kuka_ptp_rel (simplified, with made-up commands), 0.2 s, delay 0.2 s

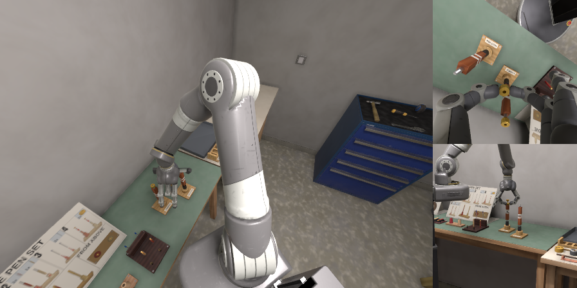R joints 22 32 39 126 -46 32 -115, 494 112 1074, 7 7 -99, -89 46 -3, 16, tips 0 -22 157, 30 98 175, 0 18 160, -30 94 176. Torso joints 965. Base. Camera 10 119 1834, 60 -33 -73, -48 -88 0

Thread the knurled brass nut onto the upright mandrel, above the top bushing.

PTP_REL {A1 0.81, A2 0.90, A3 -1.23, A4 -4.25, A5 0.45, A6 5.56, A7 -2.15}
GRIP(1.8)
